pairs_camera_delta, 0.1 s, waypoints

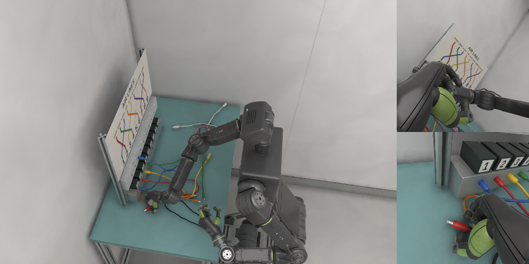R -255 394 1944, -30 77 56, -56 -62 55, 16, tips 17 25 107, 17 68 108, 6 44 74, -10 40 66, -21 39 59. L 54 325 1677, 10 -82 56, 88 34 33, 17, tips 17 -25 106, 17 -69 108, 6 -44 75, -10 -40 66, -21 -39 59. Base. Camera 1746, -2 -64 -77

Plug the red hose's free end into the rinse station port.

R: position x=-1 y=+9 z=+9 rotation rx=-0.1 ry=-0.2 rz=+0.4 grip=-1 thumb thumb_x=+0 thumb_y=+0 thumb_z=+0 index index_x=+0 index_y=+0 index_z=+0 middle middle_x=+0 middle_y=+0 middle_z=+0 ring ring_x=+0 ring_y=+0 ring_z=+0 little little_x=+0 little_y=+0 little_z=+0 | L: position x=+0 y=-1 z=+1 rotation rx=-0.5 ry=+0.1 rz=+0.7 grip=+1 thumb thumb_x=+0 thumb_y=+0 thumb_z=+0 index index_x=+0 index_y=+0 index_z=+0 middle middle_x=+0 middle_y=+0 middle_z=+0 little little_x=+0 little_y=+0 little_z=-1 | base forward=+0 left=+0 turn_left=+0.0
